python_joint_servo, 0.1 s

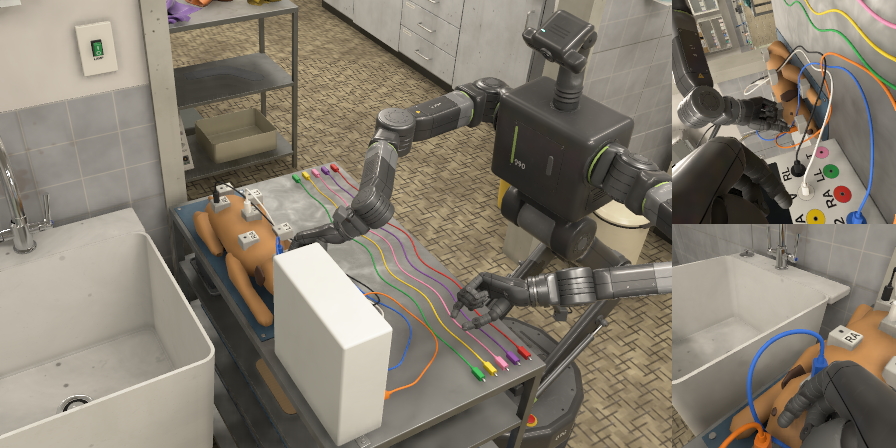R joints 96 3 -94 49 -134 79 -48, 738 -62 112, 51 22 -83, 37 -93 -2, 16, tips 15 26 124, 15 69 125, 6 44 72, -10 40 66, -21 39 59. L joints 110 73 -113 109 -46 12 64, 568 259 155, 90 -7 -43, 5 100 -6, 10, tips 15 -29 124, 15 -64 125, 7 -44 74, -10 -40 66, -21 -39 59. Torso joints 241. Base. Camera 1389 915 1141, -48 -64 -60, -81 58 4
right.servo_j([1.674, 0.045, -1.640, 0.853, -2.334, 1.385, -0.836])
right.gripper.move(0.016)
right.move_thumb(0.015, 0.026, 0.124)
right.move_index(0.015, 0.069, 0.125)
right.move_middle(0.006, 0.044, 0.072)
right.move_ring(-0.010, 0.040, 0.066)
right.move_little(-0.021, 0.039, 0.059)
left.servo_j([1.912, 1.272, -1.965, 1.902, -0.797, 0.208, 1.110])
left.gripper.move(0.010)
left.move_thumb(0.015, -0.029, 0.124)
left.move_index(0.015, -0.064, 0.125)
left.move_middle(0.007, -0.044, 0.074)
left.move_ring(-0.010, -0.040, 0.066)
left.move_little(-0.021, -0.039, 0.059)
torso.move(0.241)
base.move(0.000, 0.000, 0.000)

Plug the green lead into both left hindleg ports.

right.servo_j([1.735, 0.131, -1.641, 1.006, -2.292, 1.478, -0.908])
right.gripper.move(0.015)
right.move_index(0.015, 0.068, 0.125)
right.move_middle(0.006, 0.044, 0.074)
left.servo_j([1.706, 1.312, -1.793, 1.953, -0.665, 0.059, 1.017])
left.move_index(0.015, -0.065, 0.125)
